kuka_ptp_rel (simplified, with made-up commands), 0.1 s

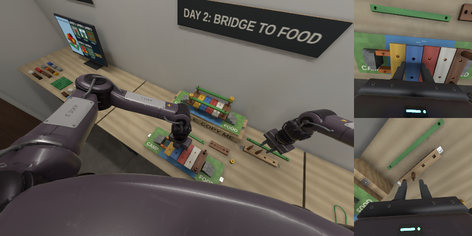R joints 92 74 -121 94 -60 -2 -11, 413 -445 115, 0 0 -100, -87 -50 0, 33. L joints 79 17 -110 102 -69 -15 -31, 363 23 100, 0 -1 -100, -41 -91 0, 40. Torso joints 847. Base. Head 8 56. Camera 126 7 746, 55 8 -83, 13 -99 0

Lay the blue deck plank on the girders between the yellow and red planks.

L: PTP_REL {A1 -0.22, A2 -0.16, A3 -0.14, A4 -0.30, A5 0.21, A6 -0.14, A7 -0.14}
L: GRIP(0.4)
